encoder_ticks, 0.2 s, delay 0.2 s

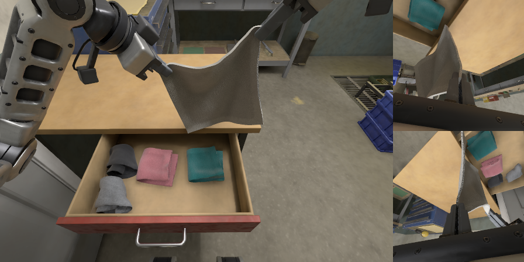R joints 124 50 -102 105 110 -64 -14, 483 -129 1103, 38 42 -82, -89 40 -21, 3. L joints 57 26 -34 117 56 -99 -5, 479 71 1026, 50 -42 -76, 83 48 28, 3. Torso joints 358. Base. Head 0 49. Camera 118 0 1229, 66 0 -75, 0 -100 0
3460,2613,887,3239,3305,1318,1890,3,2700,2342,1662,3380,2690,919,1991,3,358,0,0,2048,2047,2603

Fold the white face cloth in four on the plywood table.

3391,2658,909,3250,3356,1366,1697,0,2809,2388,1599,3316,2831,890,1879,0,359,0,0,2048,2046,2604
